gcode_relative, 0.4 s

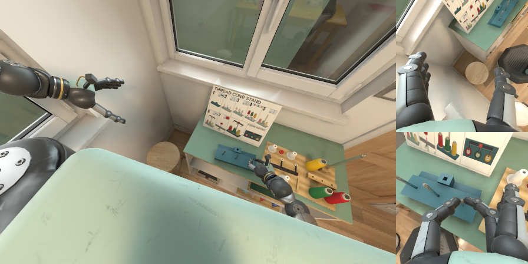R 449 -202 105, 68 29 -67, 41 -91 2, 6, tips 0 -13 145, 23 85 142, 0 11 146, -23 81 144. L 354 422 463, 56 -36 -75, -80 -49 -36, 126, tips 0 76 145, 23 -74 147, 0 -74 147, -23 -74 147. Base. Camera 115 23 837, 48 16 -86, 32 -95 0

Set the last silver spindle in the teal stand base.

T1 G91 G1 X-14.4 Y-45.1 Z20.5 A-1.2 B3.1 C-0.1 S24.3
T1 M100 (thumb) 0.0 -11.2 0.3
T1 M100 (index) 0.0 10.9 -8.1
T1 M100 (middle) 0.0 10.5 -0.3
T1 M100 (ring) 0.0 12.8 -8.1
T2 G91 G1 X-0.3 Y0.1 Z0.1
